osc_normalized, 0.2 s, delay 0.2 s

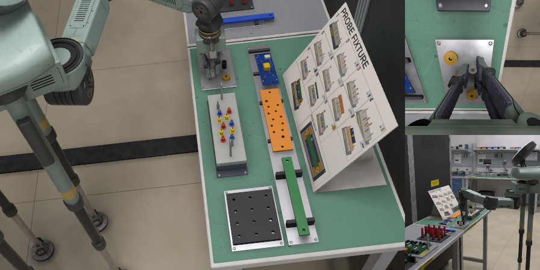R 643 -11 840, 0 0 -100, -93 37 0, 13. Camera 201 -952 1918, 23 55 -81, 89 -45 -6

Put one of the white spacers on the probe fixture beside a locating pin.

[-0.035, -0.133, 0.221, 0.000, 0.000, 0.000, 1.00]
